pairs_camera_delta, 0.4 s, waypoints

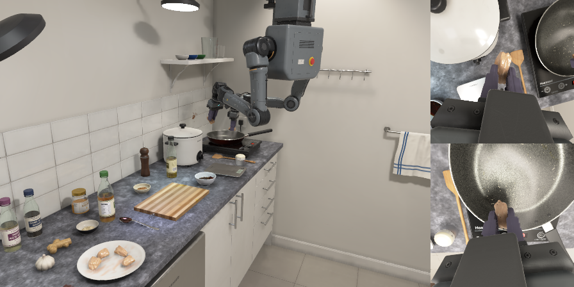R 120 -104 2301, -11 93 34, 26 -31 91, 19. L -23 -159 2085, -25 81 53, 77 -17 62, 18. Base. Camera 708, 1 -96 -28

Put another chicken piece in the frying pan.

R: position x=-65 y=+16 z=+71 rotation rx=+1.2 ry=+6.0 rz=+9.1 grip=-2 | L: position x=+0 y=+0 z=+0 rotation rx=-0.1 ry=-0.2 rz=+0.0 grip=-1 | base forward=+0 left=-1 turn_left=+0.0
